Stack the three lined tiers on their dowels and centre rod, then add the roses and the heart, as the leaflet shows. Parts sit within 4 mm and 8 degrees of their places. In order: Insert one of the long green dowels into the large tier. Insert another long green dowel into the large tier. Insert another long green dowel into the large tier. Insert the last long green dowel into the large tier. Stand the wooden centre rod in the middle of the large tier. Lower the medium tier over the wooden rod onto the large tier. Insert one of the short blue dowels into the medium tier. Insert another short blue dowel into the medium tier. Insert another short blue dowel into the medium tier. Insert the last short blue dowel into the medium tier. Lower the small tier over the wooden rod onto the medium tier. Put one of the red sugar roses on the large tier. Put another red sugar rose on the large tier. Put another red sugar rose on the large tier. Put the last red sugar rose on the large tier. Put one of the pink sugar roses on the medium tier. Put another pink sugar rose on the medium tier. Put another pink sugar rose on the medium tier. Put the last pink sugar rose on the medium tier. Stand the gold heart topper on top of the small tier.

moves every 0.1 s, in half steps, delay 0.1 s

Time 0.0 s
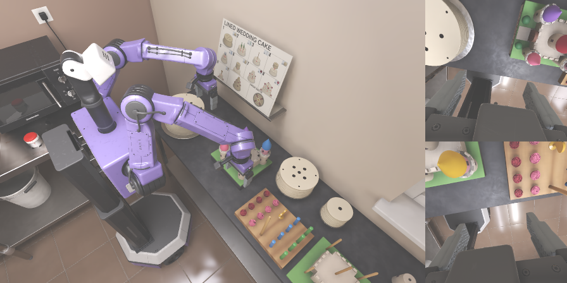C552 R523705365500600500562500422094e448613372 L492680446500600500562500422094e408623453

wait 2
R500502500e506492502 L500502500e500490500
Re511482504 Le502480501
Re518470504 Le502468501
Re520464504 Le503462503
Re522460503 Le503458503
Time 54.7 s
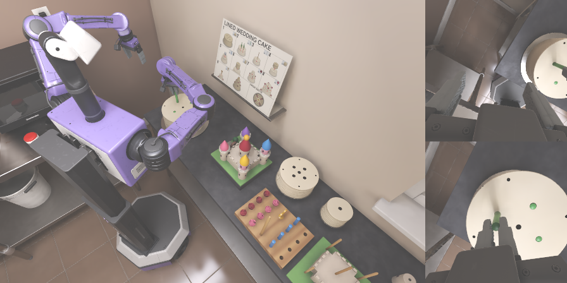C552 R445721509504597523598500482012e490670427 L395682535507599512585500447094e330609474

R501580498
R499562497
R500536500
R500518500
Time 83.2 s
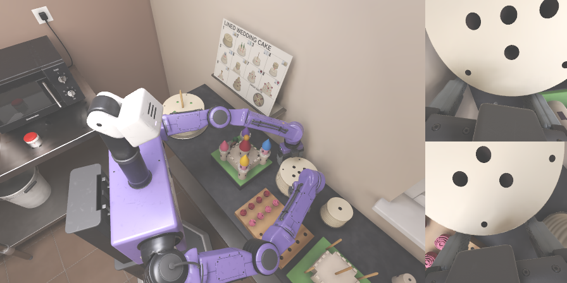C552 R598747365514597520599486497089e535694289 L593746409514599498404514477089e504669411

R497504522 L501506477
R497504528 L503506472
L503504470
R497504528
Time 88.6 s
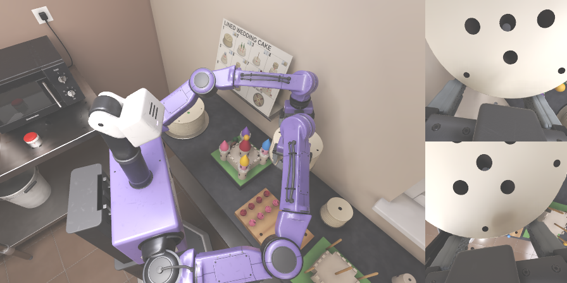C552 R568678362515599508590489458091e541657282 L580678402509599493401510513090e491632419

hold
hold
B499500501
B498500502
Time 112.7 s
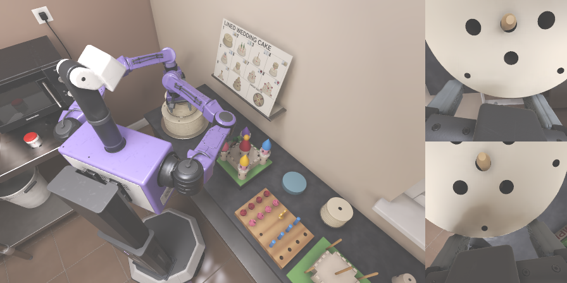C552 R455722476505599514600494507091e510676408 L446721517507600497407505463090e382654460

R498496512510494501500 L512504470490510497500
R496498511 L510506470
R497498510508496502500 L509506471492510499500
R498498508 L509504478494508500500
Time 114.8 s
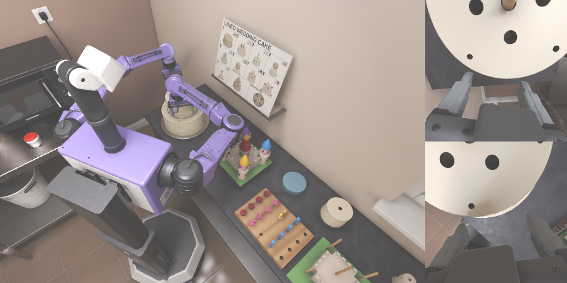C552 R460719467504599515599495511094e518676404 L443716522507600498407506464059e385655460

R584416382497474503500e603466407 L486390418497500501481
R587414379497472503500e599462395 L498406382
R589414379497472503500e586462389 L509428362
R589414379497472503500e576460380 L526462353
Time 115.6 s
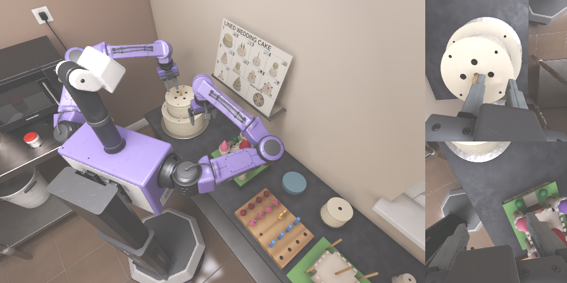C552 R490690428495599514591499541094e548666368 L448694484506600496407504464034e368631453

R545454437497486501500 L551480439e537486489
R526474466 L529486469
hold
L502500501498500499500
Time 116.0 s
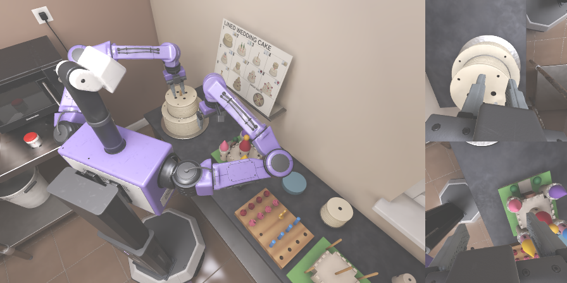C552 R497683417493599513588500548094e551662353 L457691473505600496407503464034e374627451

hold
L500500500
hold
B500500505
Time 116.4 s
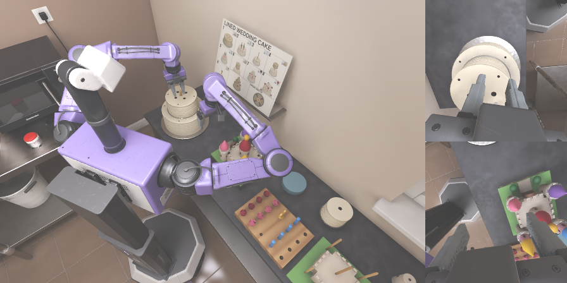C552 R497683418493599512588500548094e551662352 L457691473505600495407503463034e375627451

B500500513
B500500524
B500500533
L496500501 B500500542
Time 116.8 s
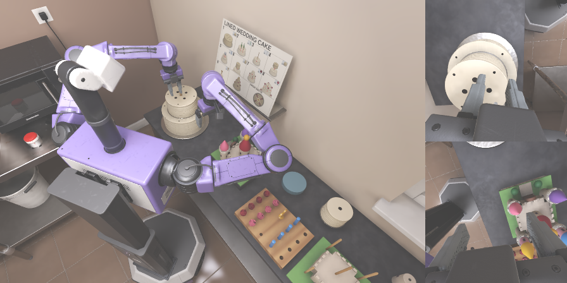C552 R495683421492599512585500552094e551662357 L452691475505600495409503460034e371627449

R497500501 B500500551
B500500559
L497500501 B500500566
B500500572
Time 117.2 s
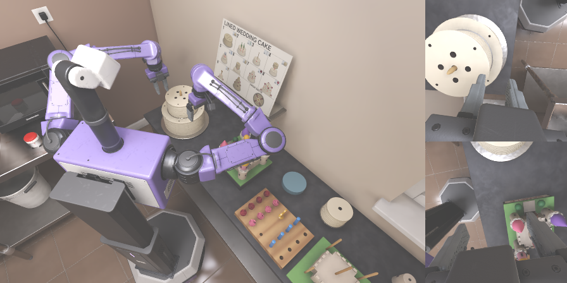C552 R483683432491599510577500564094e549662375 L433691479506600496416503447034e358627442

R497498501 B500500578
R498498499500498500500 B500500582
B500500585
B500500586
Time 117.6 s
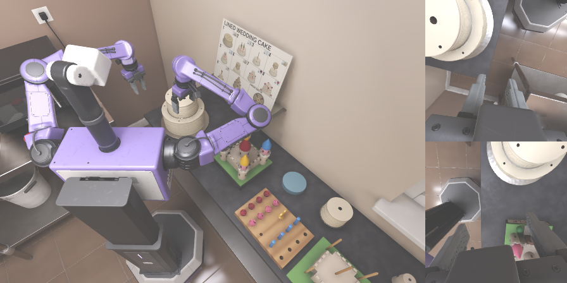C552 R464683445489599508561500580094e541662403 L404691480507600497429503429034e340627428

R498500499 L499498497 B500500588
B500500588
B500500587
L498500499 B500500583
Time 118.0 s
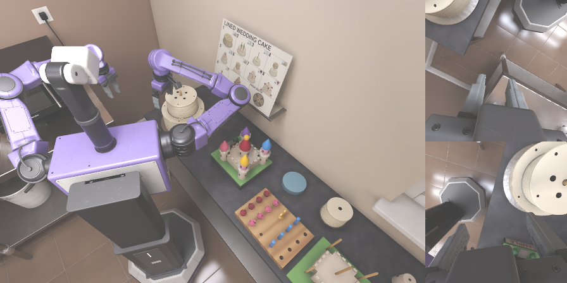C552 R439683454487599505539500592094e524662432 L373691473507600499449503414034e323627407

B500500580
B500500575
B500500570
R503500499 L502500501 B500500562
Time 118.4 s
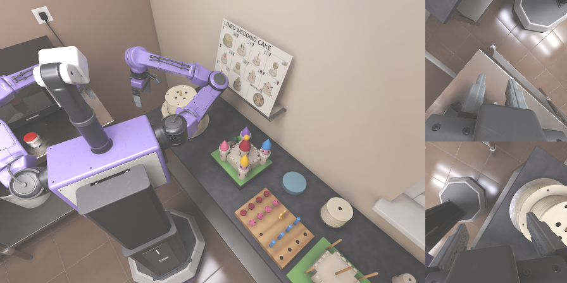C552 R416683456486599502518500598094e503662454 L346691460507600501469503405034e313627384

B500500555
B500500547
B500500538
B500500529
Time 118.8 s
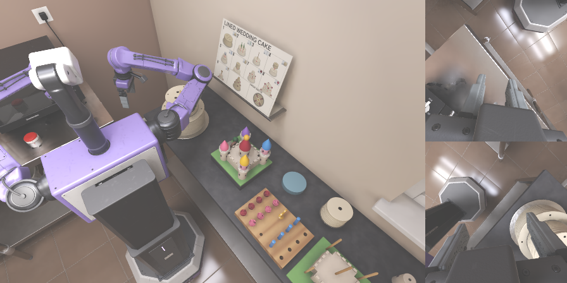C552 R400683455486599500503500600094e485662467 L331691448507600502484503401034e309627367

R502500501 L504500501 B500500519
R502500501500502500500
R504500501 B496500502
B486500500
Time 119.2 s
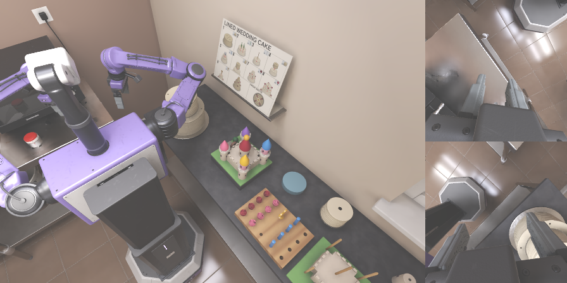C552 R395683454486599499499500600094e478662471 L327691444507600502488503401034e308627361

L503498499 B473500500
B461500500
B451500500
B442500500
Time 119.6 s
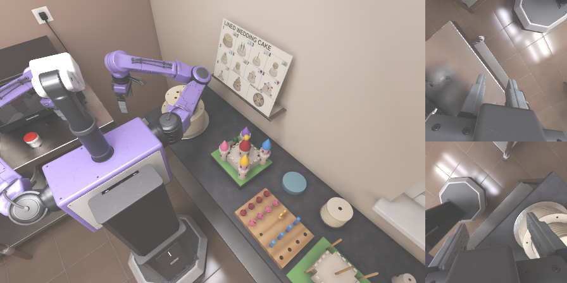C552 R402683445487599499499501600094e484662463 L334691436507600502488503401034e314627354

B436500500
B432500500
R501498498 B430500500
B430500501
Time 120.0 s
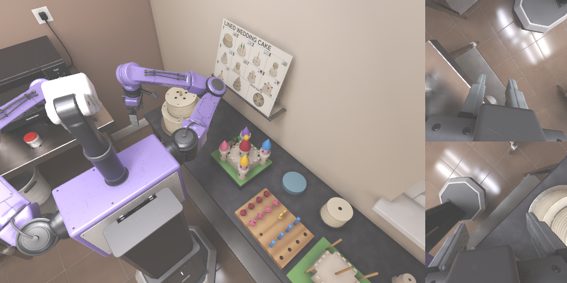C552 R419683425486599499499500600094e500662444 L350691415507600502488503401034e330627335

B433500501
B438500501
B446500500
B455500500
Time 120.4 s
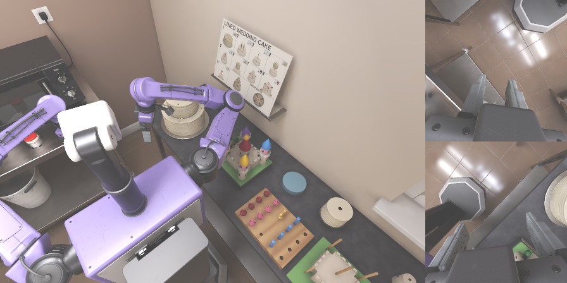C552 R436682403486599500499500600094e516661423 L367691394507600502489503401034e347627313

B466500500
B478500500
B490500500
B498500497
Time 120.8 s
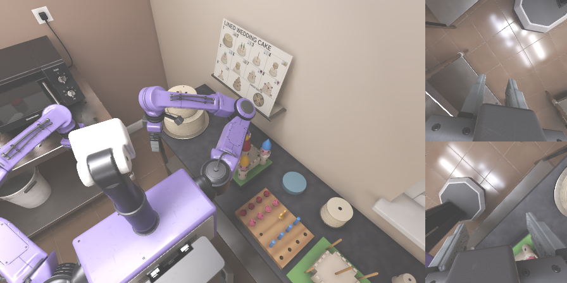C552 R444682393486599500499500600094e526661412 L376690384506600503488503401034e356627302

B501500492
B501500485
B500500478
R505498497 L505496497 B500500471
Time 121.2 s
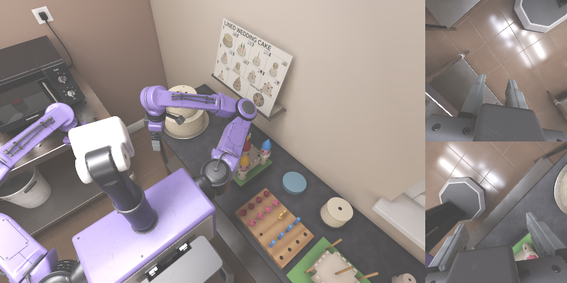C552 R446683395487599500501501600094e528661410 L377691387507600502486503401034e357627303

L504498499 B500500464
R502500501 B500500458
B500500453
B500500448
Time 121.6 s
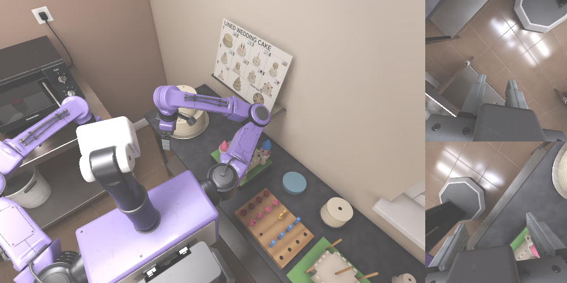C552 R457683396486599501512500599094e540661403 L388691396507600501476503403034e358627314

R503500499 B500500442
L503498499 B500500437
B500500432
L502500501 B500500428
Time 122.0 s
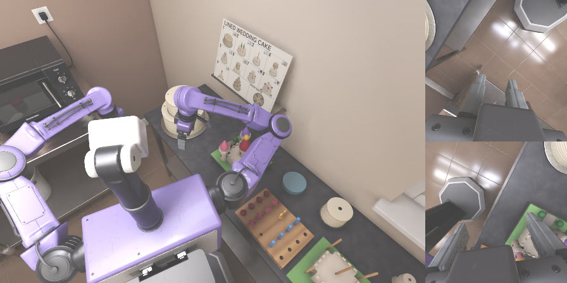C552 R475683396487599503528500596094e557661390 L407691407507600500460503408034e363627330

B500500424
B500500421
B500500417
L502498501500502500500 B500500414
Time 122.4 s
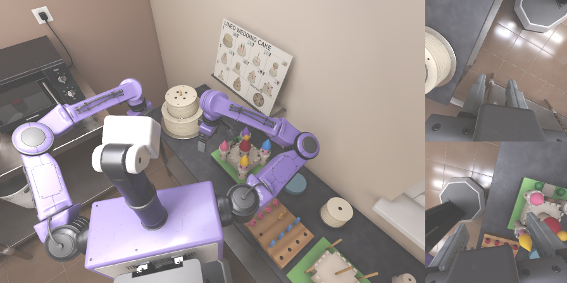C552 R497683391488599506548500588094e575661368 L433691417507600498441503419034e374627350

R503498499 B500500412
B500500411
B500500409
L499500497 B500500408
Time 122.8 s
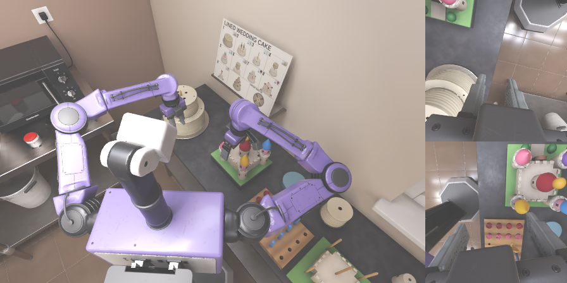C552 R521683380490599509568501573094e591661339 L465691421506600497423503437034e392627371

B500500407
B500500408
R498500499 B500500408
B500500410
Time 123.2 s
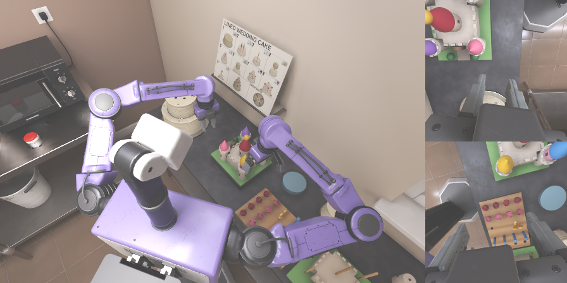C552 R542683362492599511585500553094e599661304 L498691416505600495409503459034e414627387

B500500411
B500500413
B500500416
B500500419
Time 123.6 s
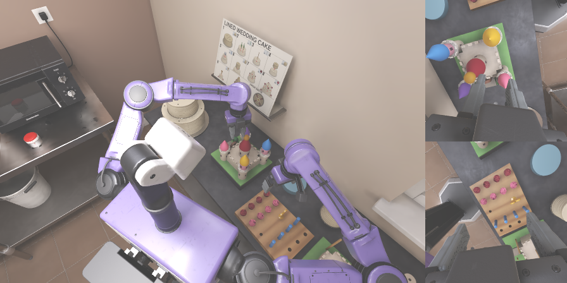C552 R557683341495599513595500531094e598661271 L528691404504600494402503483034e440627396

B500500423
B500500426
B500500431
B500500435
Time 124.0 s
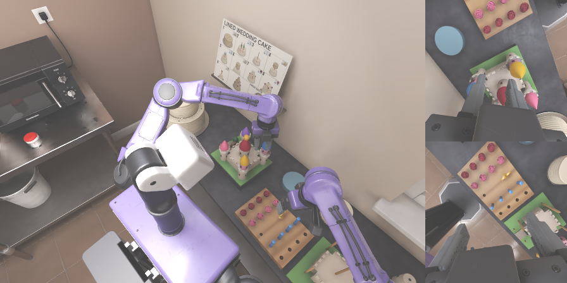C552 R566683320498599514600500510094e590661242 L551691387502600493400503504034e464627399

B500500440
B500500445
R499500502 L499500502 B500500451
B500500457
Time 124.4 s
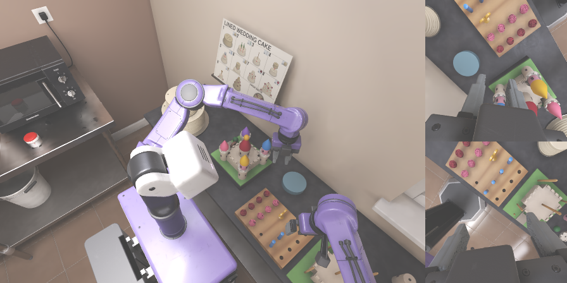C552 R569683302501599514600500493094e580661221 L566691371501600493402503521034e482627397

B500500463
L497500503500498500500 B500500469
B500500476
B500500482
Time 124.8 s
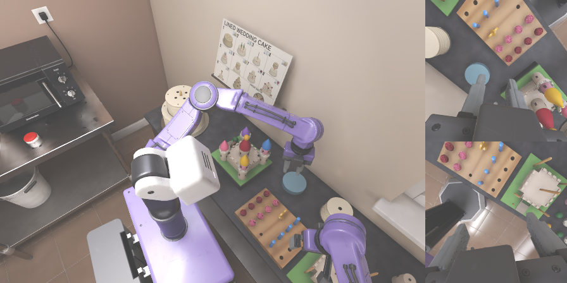C552 R570683292502599514599500483094e572661209 L573691361501600493405503530034e494627395

R499500504 B500500489
L499500502
hold
hold
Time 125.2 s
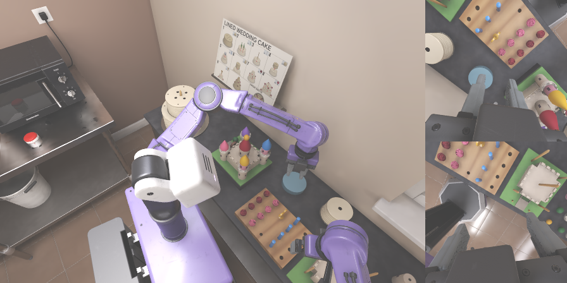C552 R570683289502599514598500480094e569661205 L575691358500600493405503532034e497627394

hold
hold
hold
L490508491
L481524479499500502500
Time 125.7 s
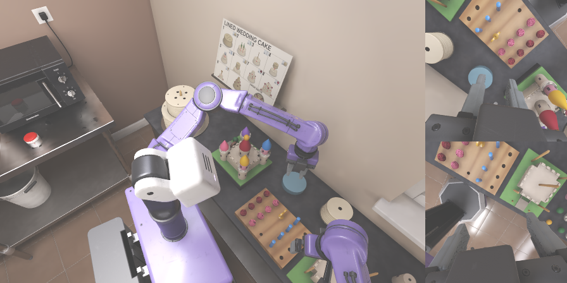C552 R570683290502599514598500480094e569661205 L575691358501600493405503532034e497627394

L470558469
L468592462499500504500
L481618448
L499628430499500504500e554548475
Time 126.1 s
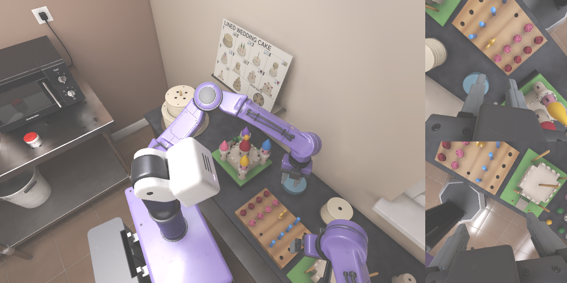C552 R570683290502599514598500480094e569661205 L570702353499600493405502532034e497628395

L519628414
L531624403
L536618402
L536610409498498499500
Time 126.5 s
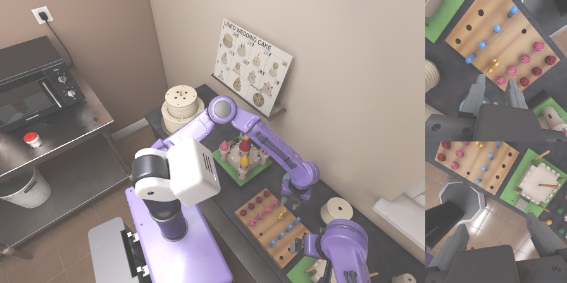C552 R570683290502599513598500480094e569662205 L573723339497600492405500532034e508637388

L526590433
L518566457
L508538482
hold
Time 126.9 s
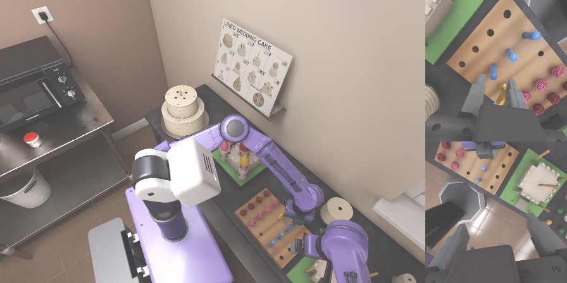C552 R570683290502599513598500480094e569661205 L578738328497600492405500531034e517647377

hold
hold
hold
L503510503500502500500
L507522504e506522502
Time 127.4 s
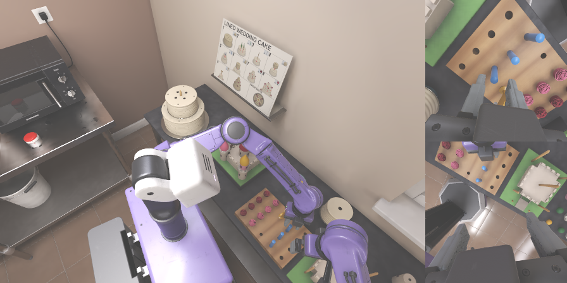C552 R570683290502599514598500480094e569662205 L578740328498600492405500531034e518648376

L507534504
L503536503
L499526502
hold
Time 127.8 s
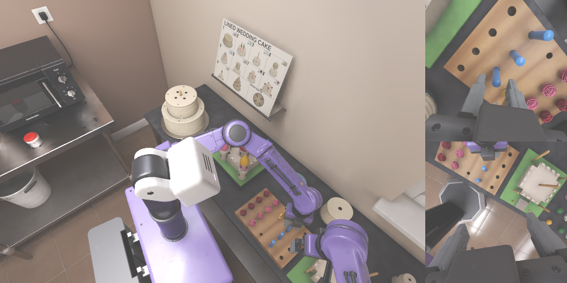C552 R570683290502599514598500480094e569661205 L579745328497600492405500532034e519652376

hold
L500500500500500500486
hold
hold
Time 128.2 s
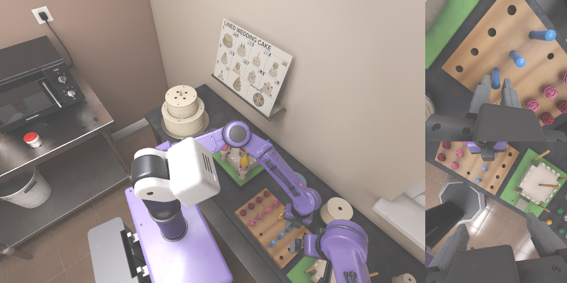C552 R570683290502599514598500480094e569661205 L579746328497600492405500532020e519653376

hold
L498500499500500500480
hold
hold
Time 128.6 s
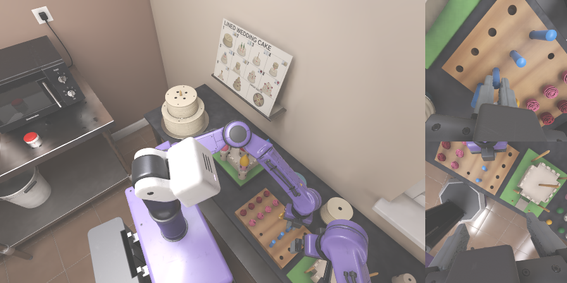C552 R570683290502599514598500480094e569661205 L579746328497600492405500532012e519653376

L500500500
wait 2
L500482500
L499460502
L493422510
L484394524
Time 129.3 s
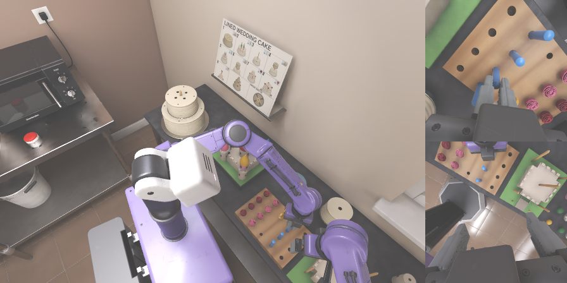C552 R570683290502599514598500480094e569661205 L579744328497600492405500532012e519651377

L470376547e452424552
L455374568499498502500e437424566
L446376583e423430576
L440382594501498503500e413434575
